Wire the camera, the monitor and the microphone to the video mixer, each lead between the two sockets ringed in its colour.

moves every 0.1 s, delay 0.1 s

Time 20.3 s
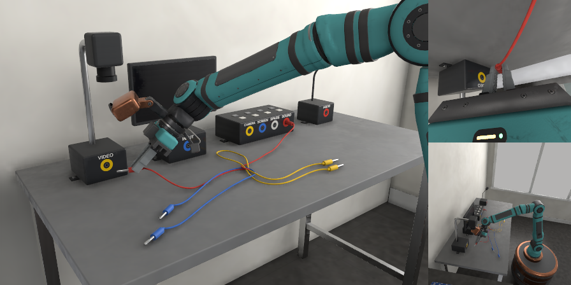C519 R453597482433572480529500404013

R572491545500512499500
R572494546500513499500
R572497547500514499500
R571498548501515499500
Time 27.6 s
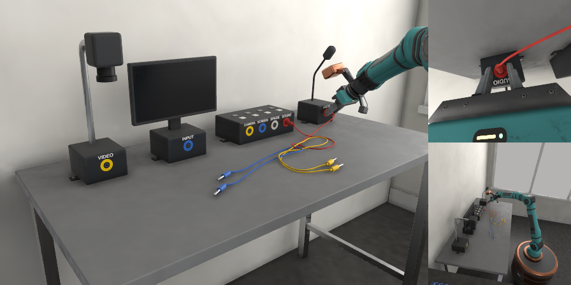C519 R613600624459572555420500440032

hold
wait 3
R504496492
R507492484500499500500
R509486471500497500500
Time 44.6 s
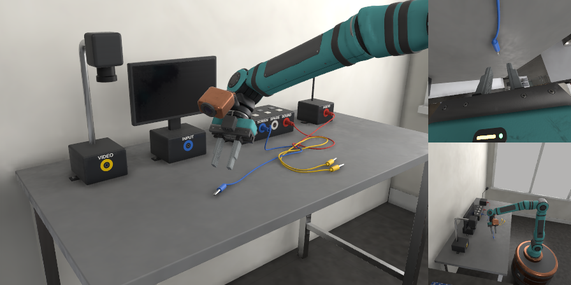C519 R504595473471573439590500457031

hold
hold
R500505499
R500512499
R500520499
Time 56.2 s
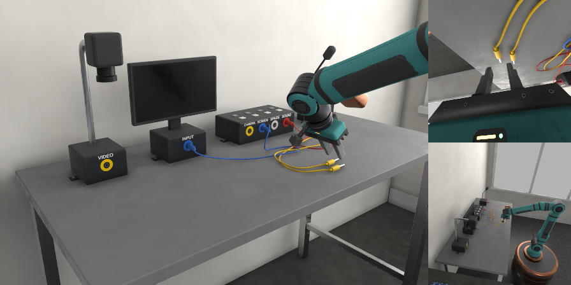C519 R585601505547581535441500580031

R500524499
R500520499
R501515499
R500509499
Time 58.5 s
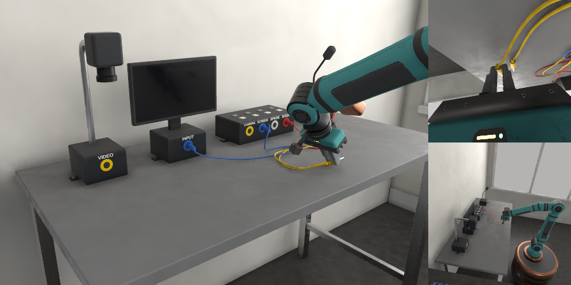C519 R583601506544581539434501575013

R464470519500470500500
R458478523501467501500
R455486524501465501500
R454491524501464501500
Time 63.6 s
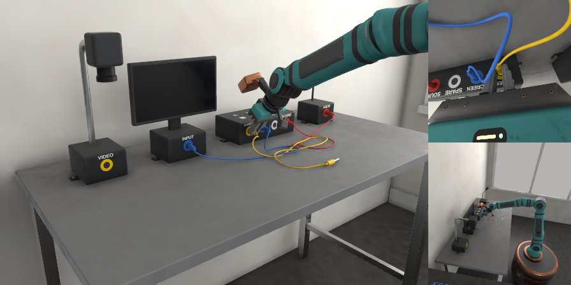C519 R531600563464580548420500440013

hold
hold
hold
hold
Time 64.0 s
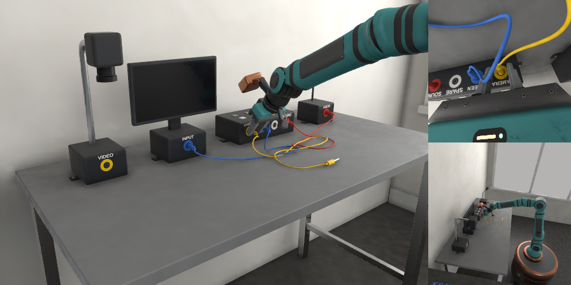C519 R532600562464580548420500440032

R500499499
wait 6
R500491498500501500500
R501483497500502500500
R503471496500506500500
R507463494500511500500
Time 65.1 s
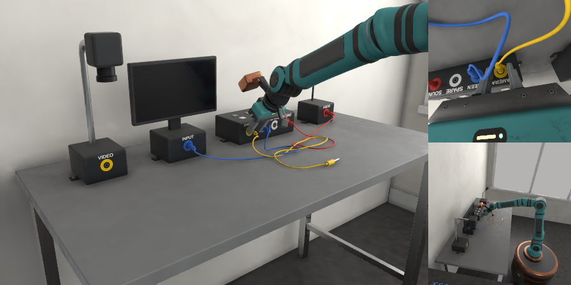C519 R532597562465580548419500441032

R512455491500518500500
R518453485500524500500
R527460478500529500500
R535470471500532499500
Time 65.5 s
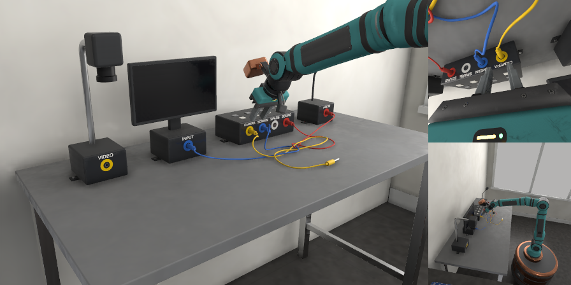C519 R536584559475580554409499459032

R540484466500534499500
R543494464500535499500
R543503463500536500500
R543508463500536500500
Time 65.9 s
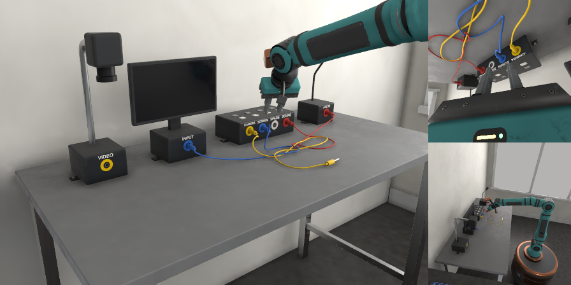C519 R549578548497581559400500496032

R542512462500536499500
R542515462500536499500
R542518461499535499500
R543519460499534500500
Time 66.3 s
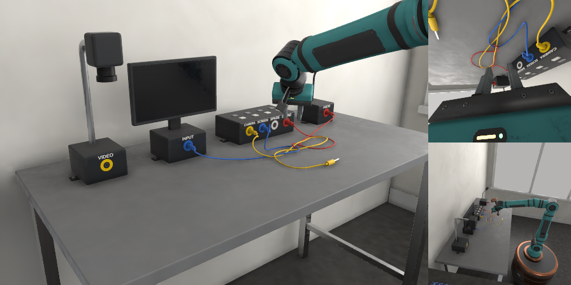C519 R563582536521580556407499536032

R542520459499532500500
R540521460499529499500
R536520465499523499500
R530519469499518499500
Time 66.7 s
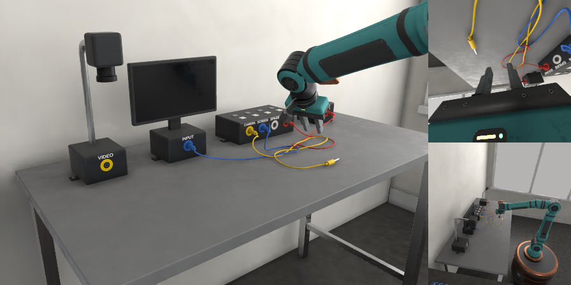C519 R577589523539581545426499567032

R523516477499511500500
R515514484
R508509491499502500500
hold
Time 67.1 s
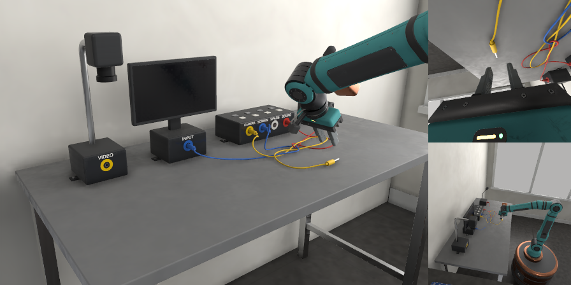C519 R584594516544581539435499576032

hold
hold
R501499499
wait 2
R501505499500501500500
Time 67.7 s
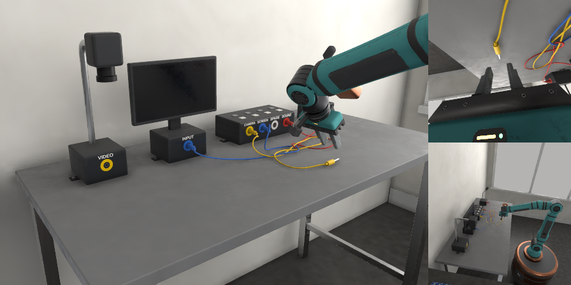C519 R585595516545581538435500576032

R501512500
R501520500500502500500
R501524500
R501526500
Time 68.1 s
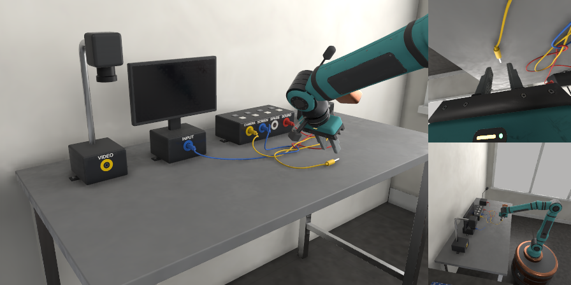C519 R585601516545581538436500577032

R501525499
R500521499
R500515499
hold
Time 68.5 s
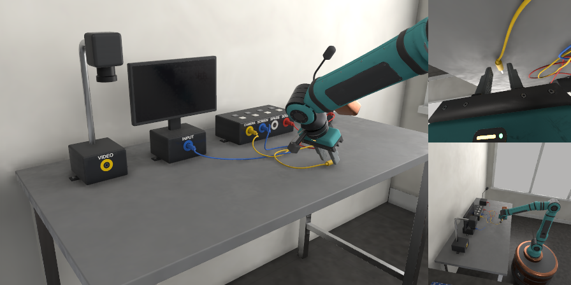C519 R585608516545581537436500577032

hold
hold
R500500499500500500469
hold
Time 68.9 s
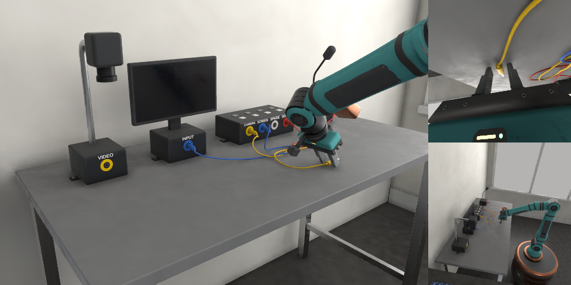C519 R585609516545581537436500577021

hold
R501499500
hold
hold
R500499499
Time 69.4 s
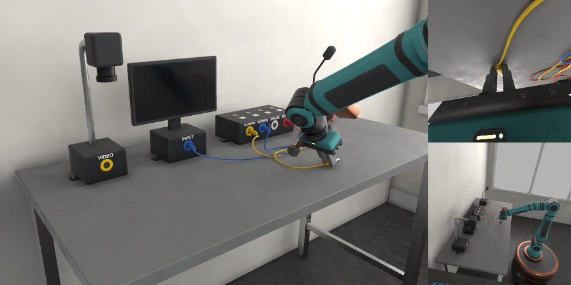C519 R585610516545581537436500577013

R500498499
R498491498
R494483497
R482477494500497500500
R468475490500494500500
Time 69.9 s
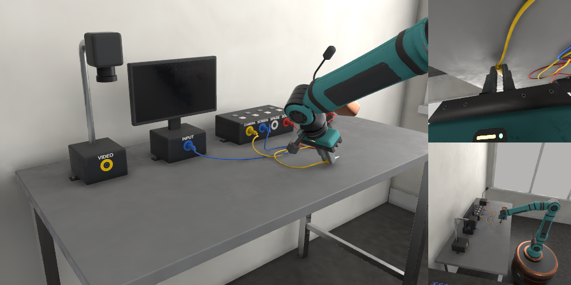C519 R583606515545581538436500577013

R450478485500489500500
R437483481500485500500
R428488479500481500500
R424492478500478501500
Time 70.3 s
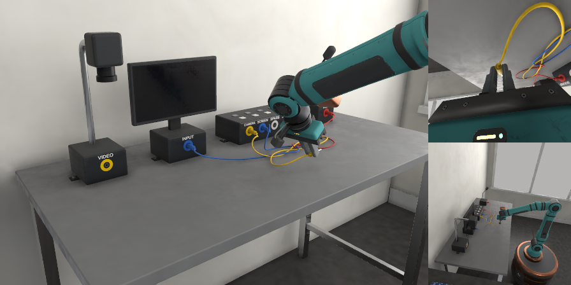C519 R564600510540580544425501566013

R422495478500476501500
R423497477500474501500
R423498478500473501500
R423499478499472501500
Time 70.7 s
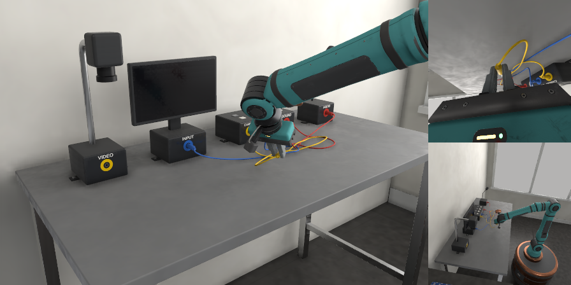C519 R539598502526580554410501543013

R423499478499471501500
R424500477499471501500
R424500477500471501500
R424501477500471501500
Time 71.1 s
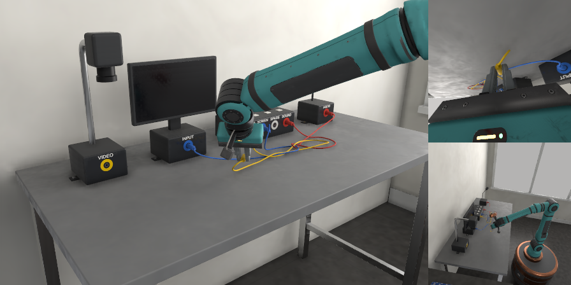C519 R513598495508581558401501511013

R423501477500471501500
R423501477500471501500
R423501476500472501500
R423501476500473502500
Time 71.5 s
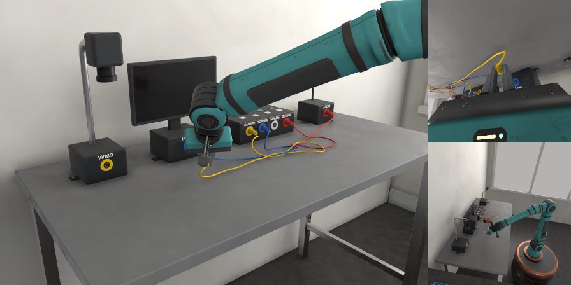C519 R488599487489581558402501479013

R422501476499474502500
R421501476499476501500
R422502476499478501500
R426502478500481501500
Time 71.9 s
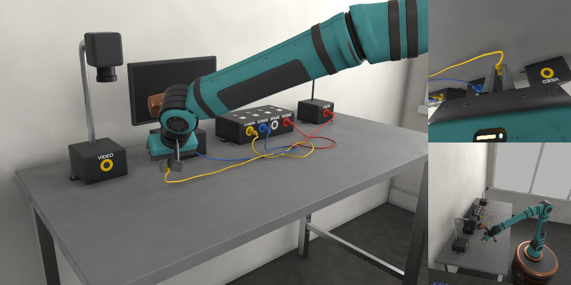C519 R462600479473581552412501453013

R435501481500485501500
R445500485500489501500
R459500491500493501500
R471500496
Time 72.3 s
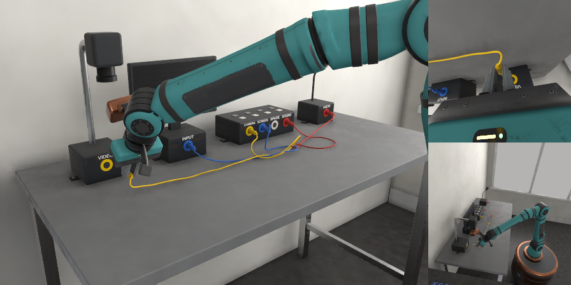C519 R442601473466581547420501441013

R484499499
hold
hold
hold
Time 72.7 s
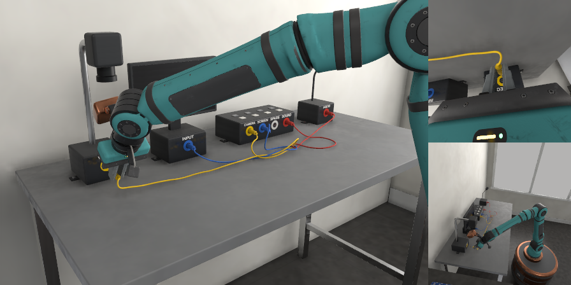C519 R437601473465581547420500440013

hold
hold
hold
R502498501
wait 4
R499497507
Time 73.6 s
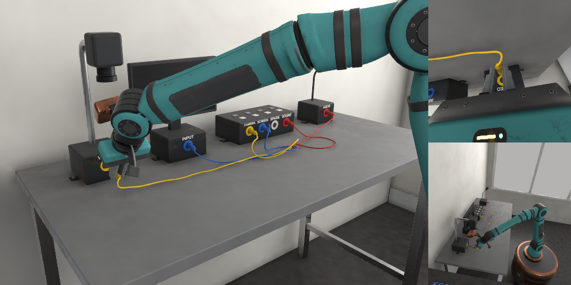C519 R438601473465581547420500440013

R496496513
R494497516
R494498513
R495498510
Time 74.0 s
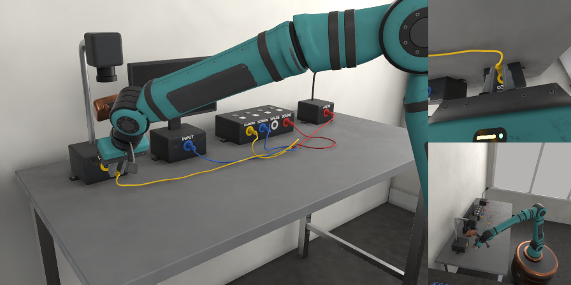C519 R436600478465581547420500440013

R496498509
R495498509
R494498510
R492498511
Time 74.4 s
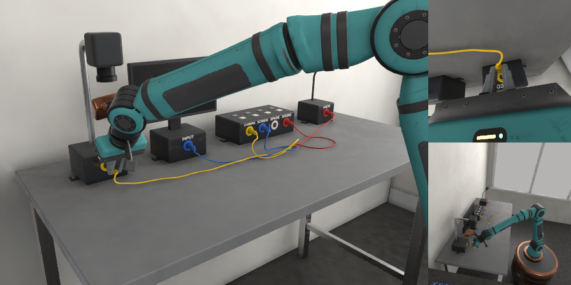C519 R434600481465581547420500440013

R491498513
R491499513500500501500
R491499513
R493499511
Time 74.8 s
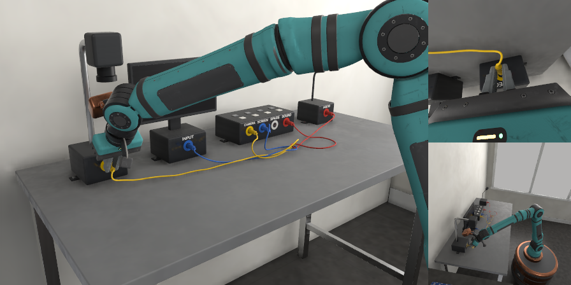C519 R431600484465581546420500440013

R492499512
hold
R496499506
hold
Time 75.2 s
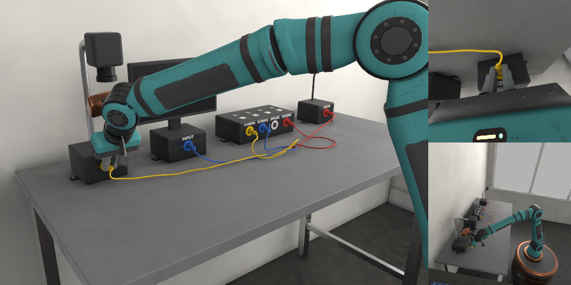C519 R430600486465582546420500440013

hold
R500499501
R503499497
hold
R504498497
hold
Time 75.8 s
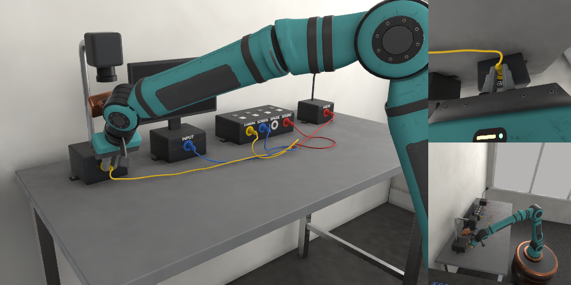C519 R430600486464581547420500439013

R503498498
hold
hold
R503498498500501500519
hold
